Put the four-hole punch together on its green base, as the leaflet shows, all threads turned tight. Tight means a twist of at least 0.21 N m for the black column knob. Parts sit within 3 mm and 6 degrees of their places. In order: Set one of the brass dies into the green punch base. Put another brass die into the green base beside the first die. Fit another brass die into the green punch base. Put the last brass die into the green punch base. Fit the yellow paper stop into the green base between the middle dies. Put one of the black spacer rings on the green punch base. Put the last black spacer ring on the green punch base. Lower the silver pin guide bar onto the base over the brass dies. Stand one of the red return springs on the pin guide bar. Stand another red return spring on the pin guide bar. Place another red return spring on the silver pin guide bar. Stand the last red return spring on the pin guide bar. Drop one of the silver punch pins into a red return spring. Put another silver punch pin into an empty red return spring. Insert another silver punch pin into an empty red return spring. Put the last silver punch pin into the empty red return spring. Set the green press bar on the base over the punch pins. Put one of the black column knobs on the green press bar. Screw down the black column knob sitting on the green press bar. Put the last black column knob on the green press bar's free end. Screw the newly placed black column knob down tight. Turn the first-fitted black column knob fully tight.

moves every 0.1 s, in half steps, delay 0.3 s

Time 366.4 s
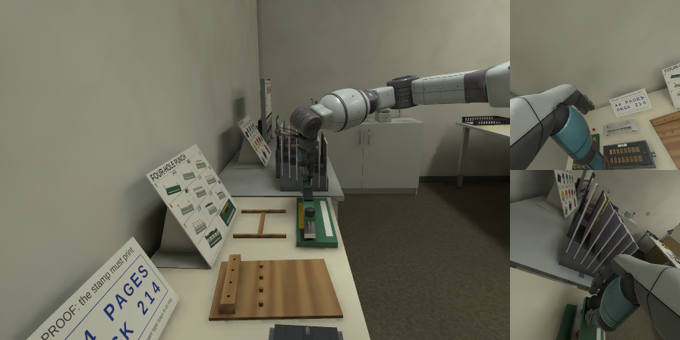C515 R548591553499600500537500593033t520529654i534582654m509582654e643517568 L529474351500600500598500521119t522514652i530370654m506370654e611473272

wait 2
R500500500500454500500
R500500500500408500500
R504498501500386500500
R504498501501384501500
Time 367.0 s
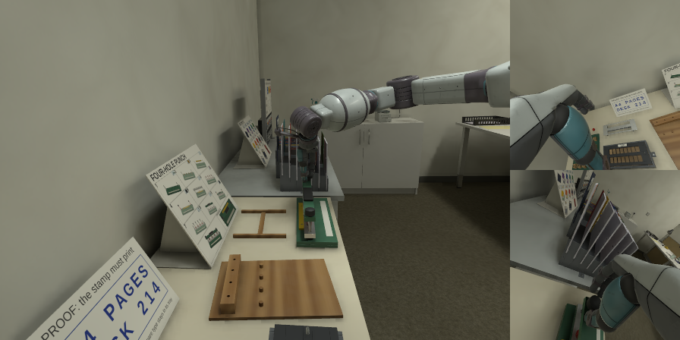C515 R548591553500600500536500593037t521529653i534586654m509586655e643517567 L529474352500600500598500521119t522514652i530370654m506370654e611473271

R504498501500384503500
R503500500500388503500
R501498501499400504500e591474512
R501500501497412503500
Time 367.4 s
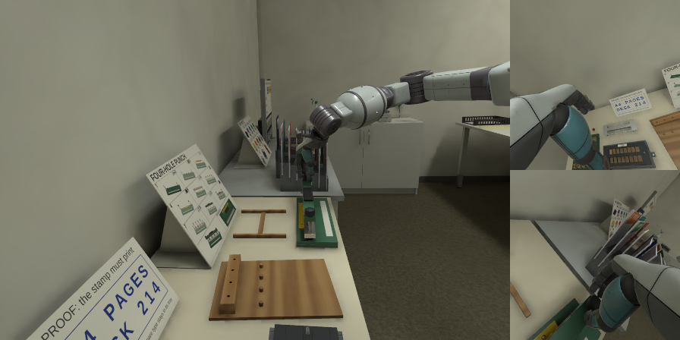C515 R548591553501600501465500593037t521529653i534586654m509586655e661512573 L529474352500600500598500521119t522514652i530370654m506370654e611473271

R501498501497420503500
R500498503497430503500
R500500503499440501500
R499500501497444500500
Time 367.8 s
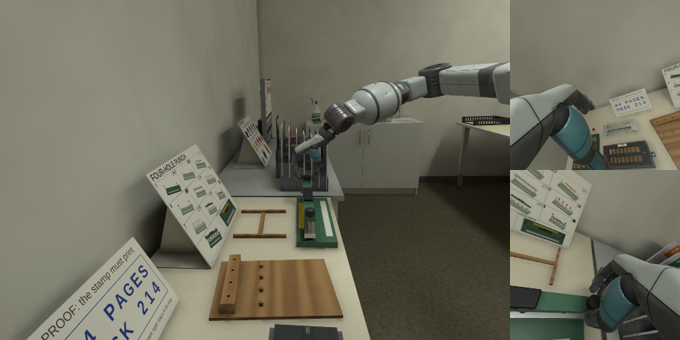C515 R549592553501600501411501545037t521529653i534586654m509586655e678507575 L529475351501600500598500521119t522514652i530370654m506370654e611473272

R500500503497444500500
R500498503499444501500
R499498501499444501500
R499500501497444500500
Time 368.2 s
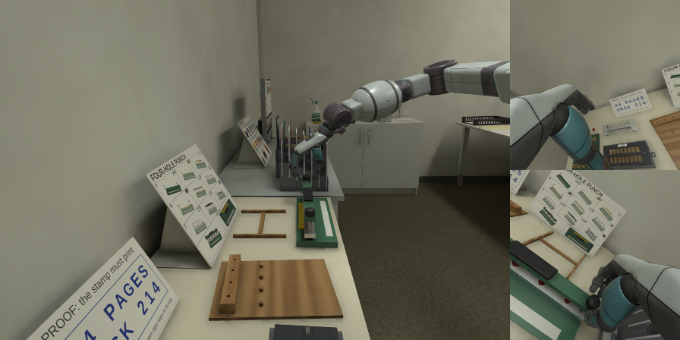C515 R549592553501600501400501500037t521529653i534586654m509586655e682505575 L529474352500600500598500521119t522514652i530370654m506370654e611473272

R499502501499444499500
R500502500499438499500
R500500500499430499500
R499498499500428500500
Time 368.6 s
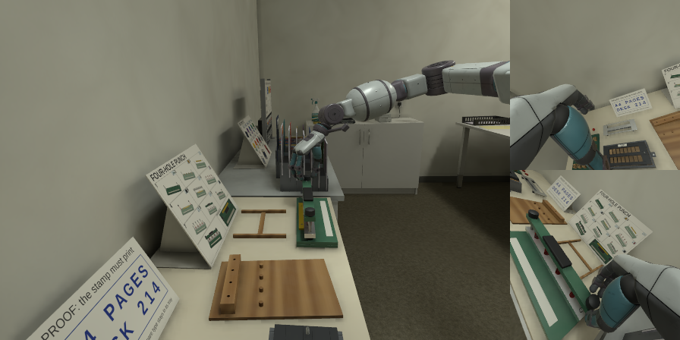C515 R549591553500600501408500461037t521529653i534586654m509586655e679506575 L529474352500600500598500521119t522514652i530370654m506370654e611473272

R497500500500450500500
R499500501499480499500
R500500500
Rt500503500m500498500
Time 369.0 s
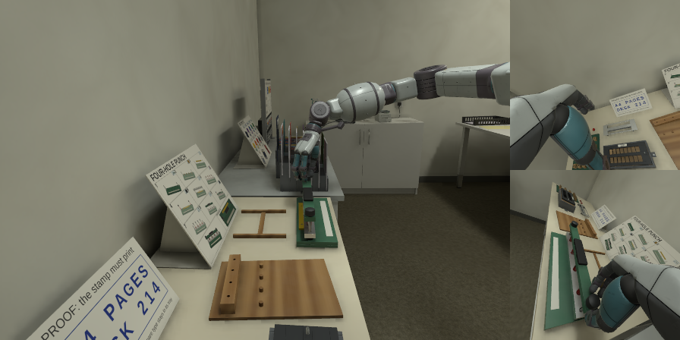C515 R549591553499600501437500422037t521529653i534586654m509586655e671509575 L529474352500600499598500521119t522514652i530370654m506370654e611473272

Rt500506500i500497501m500495500
Rt500506500m500495500
Rt500506500i500496500m500495500
Rt500504500i500494500m500496500
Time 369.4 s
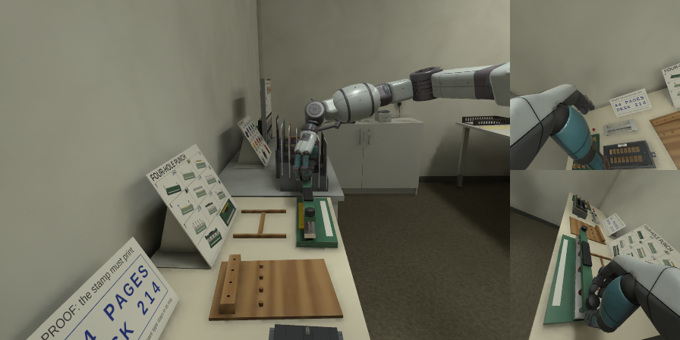C515 R548591553499600500444500417036t521529653i534586654m509586655e668510574 L529474352500600500598500521119t522514652i530370654m506370654e611473272

Rt500503499i500497499m500498499
Rt500508498i500496499m500497499
Rt501511497i499495498m500496498
R500500500500502500500t501512496
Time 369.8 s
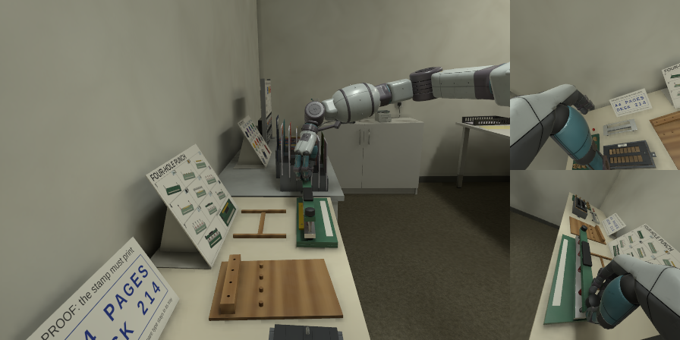C515 R548591553500600500444500417025t522535654i534582655m509580655e668510574 L529474352500600500598500521119t522514652i530370654m506370654e611473272

R500500500500526500500m500496498
R500498500500554500500t501513496i499493498m500495498
R501498499500570500500t501512497
R501498499499568501500
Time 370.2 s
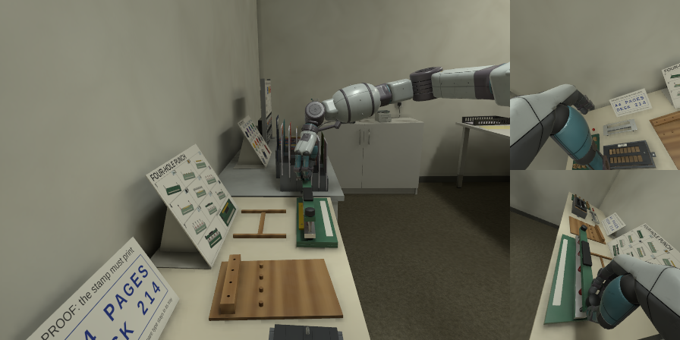C515 R549592553500600500442500419021t522537653i534580654m509578654e668510574 L529474352500600500598500521119t522514652i530370654m506370654e611473272

R499498499500560503500
R499498499501554501500e528490502
R499498499500554500500
R499498499499554501500
